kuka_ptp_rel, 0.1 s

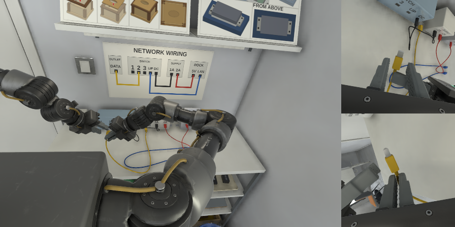R joints 78 42 -83 115 -45 -1 -18, 502 -73 123, 13 72 -68, 0 -68 -73, 5. L joints 110 11 -118 115 -35 -22 16, 525 -43 152, 41 -49 -77, 1 -84 55, 31. Torso joints 685. Base. Camera -46 -238 654, 81 -15 -57, -11 -99 11

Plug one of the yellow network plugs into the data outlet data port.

R: PTP_REL {A1 -0.02, A2 0.03, A3 -0.01, A4 -0.03, A5 0.03, A6 0.04, A7 -0.05}
R: GRIP(0.0)
L: PTP_REL {A1 -0.87, A2 -1.63, A3 -0.68, A4 0.88, A5 -0.56, A6 -5.49, A7 0.44}
